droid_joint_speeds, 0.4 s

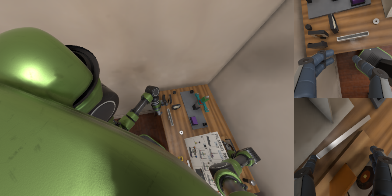R joints 38 17 50 -8 -89 -46, 433 -456 41, 30 21 -93, 95 6 32, 126, tips 0 -75 145, 12 74 147, -12 74 147. L joints -1 -11 104 35 -109 29, 406 120 180, 32 -26 -91, -84 -52 -15, 46, tips 0 32 145, 12 -30 146, -12 -30 146. Torso joints 825. Base. Camera 83 35 1029, 35 26 -90, 58 -81 0

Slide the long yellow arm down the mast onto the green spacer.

[-0.06, 0.02, -0.02, 0.04, 0.01, 0.04, 0.00, 0.000, 0.000, 0.000, 0.000, 0.000, 0.000, 0.000, 0.000, 0.000, 0.00, 0.00, 0.00, 0.00, 0.00, 0.00, 0.64, 0.000, 0.000, 0.000, 0.000, 0.000, 0.000, 0.000, 0.000, 0.000, 0.000, 0.000, 0.000, 0.000]
